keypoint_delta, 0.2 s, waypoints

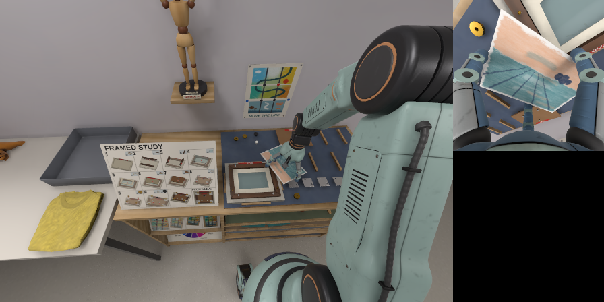R 265 642 407, 0 100 0, -45 0 89, 142, tips 0 -77 148, 70 40 146, -70 40 146. Base. Camera 737, 0 80 61, 100 0 0

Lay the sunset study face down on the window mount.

R483499491531500540466499457t500503501i487497504m512497503 B500500500
